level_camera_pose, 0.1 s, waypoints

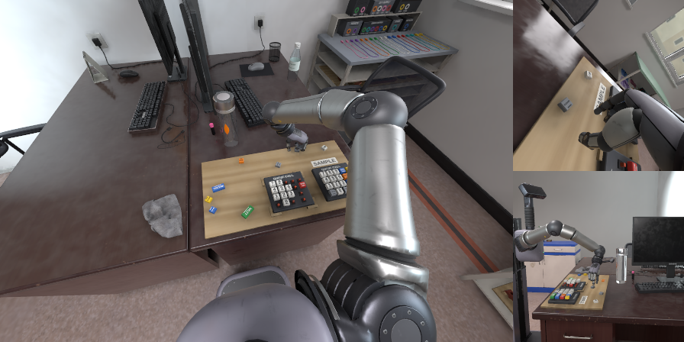R 155 506 458, 4 100 -1, 100 -4 -3, 23, tips 13 15 105, 13 64 106, 5 37 62, -8 34 55. Base. Camera 572, 0 82 57, 100 0 0
R539627365504600499600496497023t500500500i500500500m500500500r500500500 B500500500

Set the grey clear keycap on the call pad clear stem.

R544633375517599498598483491023r500500499 B500499500
